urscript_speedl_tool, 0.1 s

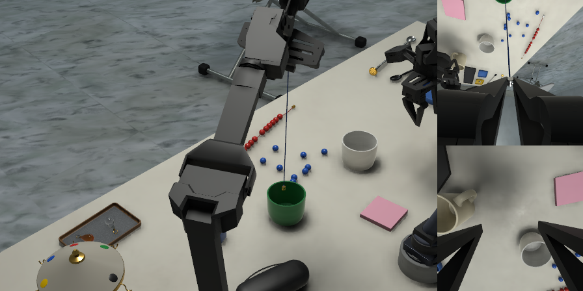R 421 876 1223, 2 100 -4, -76 -1 -64, 66. L 100 657 1095, 20 77 60, -90 -10 43, 7. Camera 1047, -3 61 79, 100 5 0

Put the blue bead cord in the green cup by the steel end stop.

speedl(in_tool([0.000, 0.000, 0.000, 0.00, 0.00, 0.00]), a=5) # right
rq_move(0) # right
speedl(in_tool([0.076, -0.012, 0.096, 0.02, 0.20, 0.00]), a=5) # left
rq_move(255) # left
